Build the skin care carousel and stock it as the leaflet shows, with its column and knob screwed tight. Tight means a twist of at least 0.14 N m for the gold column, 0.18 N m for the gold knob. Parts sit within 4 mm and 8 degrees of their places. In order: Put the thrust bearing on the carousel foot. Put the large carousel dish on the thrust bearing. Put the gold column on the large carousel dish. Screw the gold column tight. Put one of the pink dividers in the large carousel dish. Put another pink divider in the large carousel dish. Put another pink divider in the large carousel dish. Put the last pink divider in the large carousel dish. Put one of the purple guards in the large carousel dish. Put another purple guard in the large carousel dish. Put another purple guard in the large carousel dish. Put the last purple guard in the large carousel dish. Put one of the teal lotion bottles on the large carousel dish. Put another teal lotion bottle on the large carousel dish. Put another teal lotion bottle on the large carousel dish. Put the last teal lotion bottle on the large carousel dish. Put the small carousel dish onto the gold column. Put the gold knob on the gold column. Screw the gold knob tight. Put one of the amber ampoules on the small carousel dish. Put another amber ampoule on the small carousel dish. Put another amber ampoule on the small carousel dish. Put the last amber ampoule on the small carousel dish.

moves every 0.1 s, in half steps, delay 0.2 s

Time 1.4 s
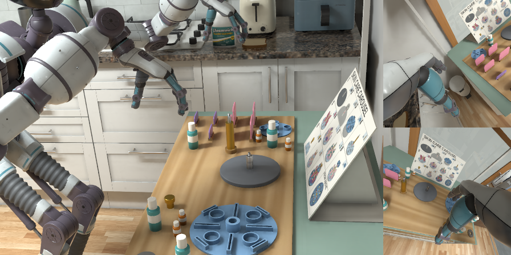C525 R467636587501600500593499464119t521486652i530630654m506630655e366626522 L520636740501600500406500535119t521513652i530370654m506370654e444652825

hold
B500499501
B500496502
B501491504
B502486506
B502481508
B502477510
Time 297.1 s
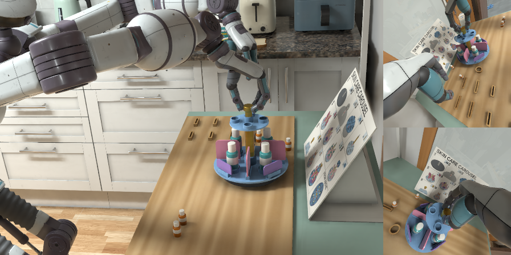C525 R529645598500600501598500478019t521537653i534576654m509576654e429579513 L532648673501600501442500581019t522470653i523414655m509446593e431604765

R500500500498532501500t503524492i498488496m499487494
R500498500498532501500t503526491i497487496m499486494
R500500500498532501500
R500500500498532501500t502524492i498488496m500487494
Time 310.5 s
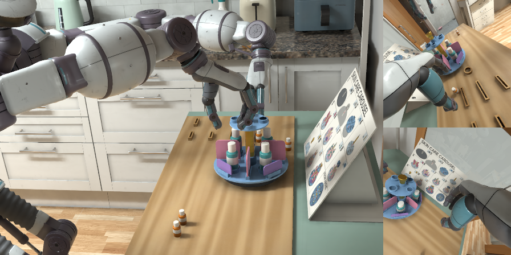C525 R513634545500600500600500502036t521530653i534586654m509586655e395585476 L540674648500600495511505599100t521502654i534382655m509381654e454620738

R478542436501488502500 L501524497
R483544451501490502500 L501510497
R489542468 L500502500
R494536483500498500500
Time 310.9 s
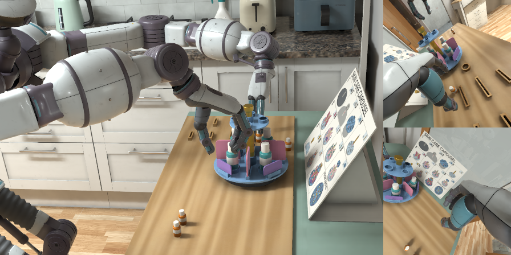C525 R508642529500600500599500512036t521530653i534586654m509586655e384593467 L541681646500600495517505598100t521502654i534382655m509381654e456625734

R498524494e495502497
hold
hold
hold
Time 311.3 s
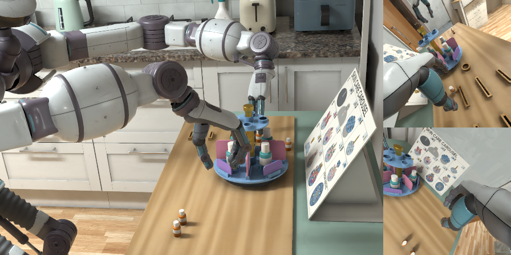C525 R507648525500600500599500514036t521530653i534586654m509586655e381597465 L541681646500600495516504599100t521502654i534382655m509381654e456625734

hold
hold
hold
R500498500
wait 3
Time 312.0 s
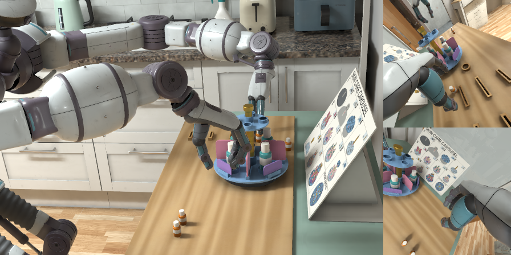C525 R507648526500600500599500514036t521530653i534586654m509586655e381596465 L541681646500600495516504599100t521502654i534382655m509381654e456625734

L502516499500502500500t500499500i500501500m500502500e503500495
L501532497t500496500i500504500m500506500
L501540497500502500500t500493500i500508500m500509500
L500538500t500490500i500510500m500510500
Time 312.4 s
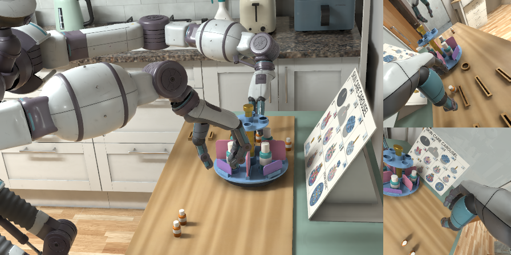C525 R507648526500600500599500514036t521530653i534586654m509586655e381596465 L541683646500600495517505598098t521501654i534383655m509382654e456625734

L501530502t500490500i500511500m500511500
L499524503t500490500i500511500m500511500
L500514500t500491500i500511500m500511500
Lt500491500i500511500m500511500
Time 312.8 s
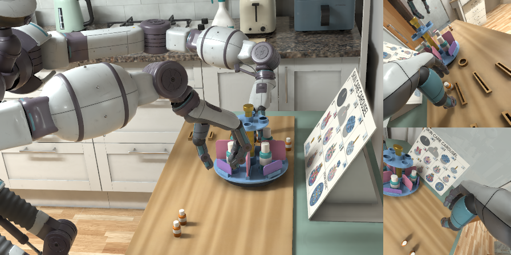C525 R507648526500600500599500514036t521530653i534586654m509586655e381596465 L541691646500600495518505598075t522490654i534395655m509395654e457628733

Lt500491500i500511500m500511500
Lt500491500i500511500m500511500
Lt500491500i500511500m500511500
Lt500490500i500506500m500505500
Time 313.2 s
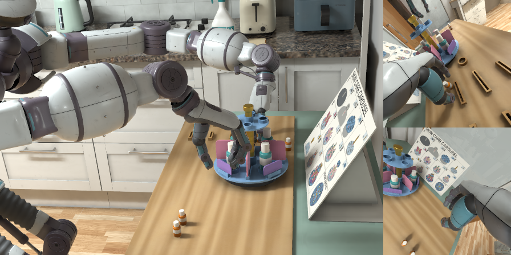C525 R507648525500600500599500514036t521530653i534586654m509586655e381596465 L541692646500600495518505598050t522479654i534409655m509409655e457629733

Lt500489500i500506500m500505500
Lt500498499i500503499
Lt500499500m500501500
Lt500498500i500504500m500503500
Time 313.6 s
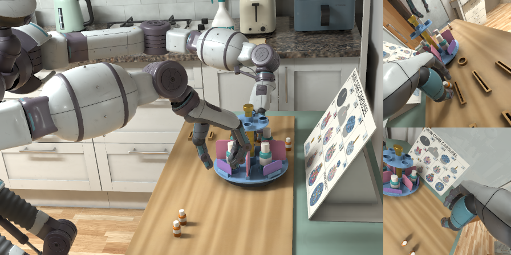C525 R507648526500600500599500514036t521530653i534586654m509586655e381596465 L541692646500600495518505598029t522468654i534418655m509417655e456629733

Lt500495500m500505500
Lt500494500i500504501
Lt500494500i500506500m500505500
Lt500495500i500506500m500505500
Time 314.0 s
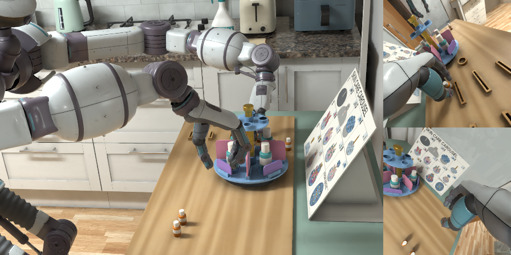C525 R507648526500600500599500514036t521530653i534586654m509586655e381596465 L541692646500600495518505598023t522465654i534422655m509422655e456629733

Lt500495500i500507500m500505500
Lt500494500i500507500m500506500
Lt500498499i499502499m500501499
Lt500494498i499503498m500502498
